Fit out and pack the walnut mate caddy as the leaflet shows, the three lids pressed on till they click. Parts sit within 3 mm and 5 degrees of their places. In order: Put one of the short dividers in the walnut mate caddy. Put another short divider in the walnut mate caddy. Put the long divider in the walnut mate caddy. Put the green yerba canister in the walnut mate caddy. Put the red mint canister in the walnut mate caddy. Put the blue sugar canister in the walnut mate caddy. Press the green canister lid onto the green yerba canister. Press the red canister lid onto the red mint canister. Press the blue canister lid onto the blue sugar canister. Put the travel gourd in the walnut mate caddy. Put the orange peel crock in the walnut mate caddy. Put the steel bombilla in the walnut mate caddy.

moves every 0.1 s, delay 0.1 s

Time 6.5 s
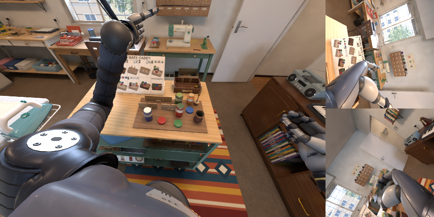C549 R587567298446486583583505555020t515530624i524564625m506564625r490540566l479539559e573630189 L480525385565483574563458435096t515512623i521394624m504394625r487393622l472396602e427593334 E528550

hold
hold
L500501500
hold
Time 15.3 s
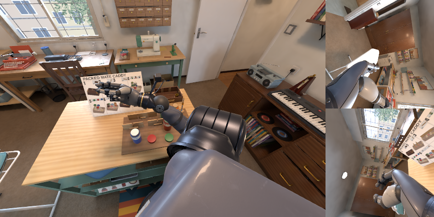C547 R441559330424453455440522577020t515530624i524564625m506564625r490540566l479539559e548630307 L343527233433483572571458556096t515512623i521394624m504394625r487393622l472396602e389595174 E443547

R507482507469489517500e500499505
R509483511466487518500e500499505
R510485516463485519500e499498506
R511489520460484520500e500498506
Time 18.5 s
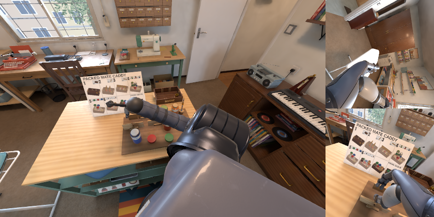C547 R440630359467594496481497598020t515530624i524564625m506564625r490540566l479539559e534622330 L343527233433483572571458556096t515512623i521394624m504394625r487393622l472396602e389595174 E443547

R499501498498500500500
hold
hold
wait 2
R500508500
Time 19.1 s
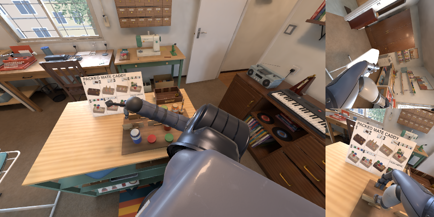C547 R440630358467594494481500598020t515530624i524564625m506564625r490540566l479539559e533622330 L343527233433483572571458556096t515512623i521394624m504394625r487393622l472396602e389595174 E443547

R500516500
R501526500
R501533500
R500529500
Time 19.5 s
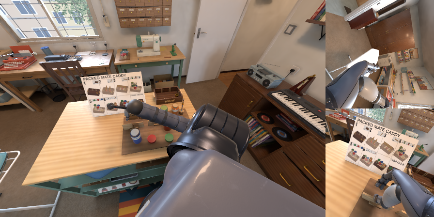C547 R440635358467594494481500598020t515530624i524564625m506564625r490540566l479539559e535624328 L343527233433483572571458556096t515512623i521394624m504394625r487393622l472396602e389595174 E443547

R500520500
R500510500
hold
hold
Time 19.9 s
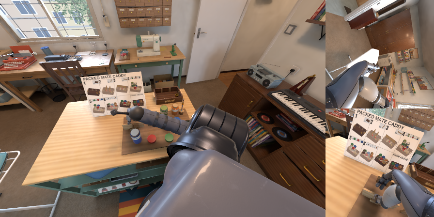C547 R440645358467594494481500598020t515530624i524564625m506564625r490540566l479539559e538625324 L343527233433483572571458556096t515512623i521394624m504394625r487393622l472396602e389595174 E443547

R500508500
R500515501499500501500
R500520501
R500522501t500504500i500496500m500495500
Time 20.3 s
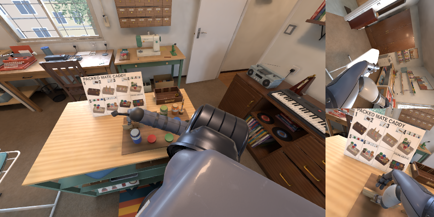C547 R440648358466594493481500598020t515530624i524564625m506564625r490540566l479539559e538626323 L343527233433483572571458556096t515512623i521394624m504394625r487393622l472396602e389595174 E443547

R500519500t500505500i500495500e503500499
R501512500t500505500i500495500m500495500e503499501
R501505500t500505500i500495500m500494500
R500502500t500504500i500495500m500495500
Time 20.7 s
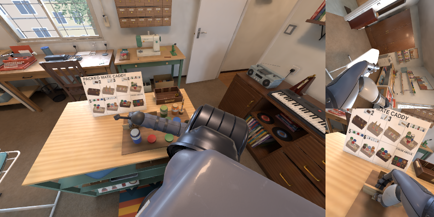C547 R440655358466594493481500598011t515534624i524560625m506560626r490540566l479539559e540626322 L343527233433483572571458556096t515512623i521394624m504394625r487393622l472396602e389595174 E443547

Rt500504500i500495500m500494500
Rt500505500i500495500m500494500
Rt500501500i500496500m500499500
Rt500506498i499498499m500498498
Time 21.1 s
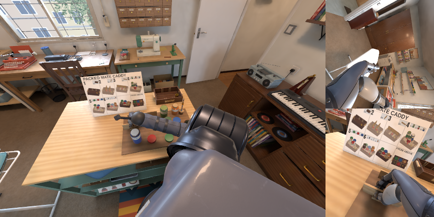C547 R440656358466594493481500598004t515536625i524555626m506555626r490540566l479539559e540626322 L343527233433483572571458556096t515512623i521394624m504394625r487393622l472396602e389595174 E443547

R500502500t501511496i499497498m500496497r500501498l500500498
Rt501514495i499496498m500495497r500500497l500500497
Rt501512496i499495498m500494497
Rt501512496i499494498m499493497r500500497l501500497
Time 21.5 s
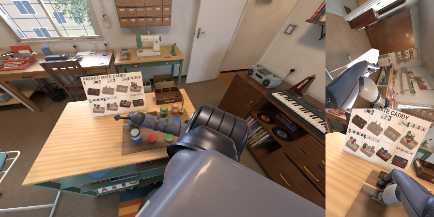C547 R440656358466594493481500598002t515538625i524555626m506555626r490540565l479539559e540626322 L343527233433483572571458556096t515512623i521394624m504394625r487393622l472396602e389595174 E443547

R500500500r500500497
R500495500l501501498
R500487501r500500497l500500498
R502475503500501500500
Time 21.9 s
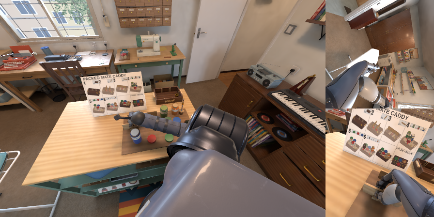C547 R440655358466594493481500598001t515538624i524555626m506554626r490540561l479539555e540626322 L343527233433483572571458556096t515512623i521394624m504394625r487393622l472396602e389595174 E443547

R506465506500503499500r500501497l500500498
R513462514500508499500
R519464523500514499500
R524470530500517499500i498494498r500501499l500501499e495492514
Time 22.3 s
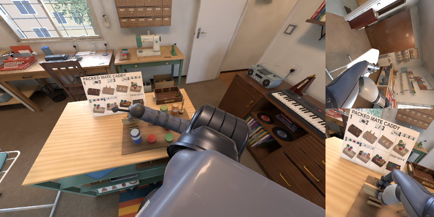C547 R443641362466594495487500599001t515538624i524555626m506554626r490540558l479540553e538624326 L343527233433483572571458556096t515512623i521394624m504394625r487393622l472396602e389595174 E443547

R527476533500518499500e498491514
R529482535500518498500e499492512
R529486536500518498500r499501499l500501499e499492511
R530489537500518499500e500492510
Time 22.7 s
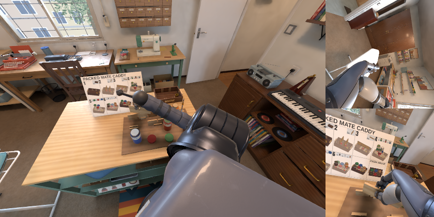C547 R453630374467594503510500599001t515538624i524555626m506554626r490541557l478541552e537621331 L343527233433483572571458556096t515512623i521394624m504394625r487393622l472396602e389595174 E443547

R531492538500518499500e500492510
R531494538500518498500e499492511
R530495538500518498500m500494497r500501499e498491511
R531497538500518499500e498491511
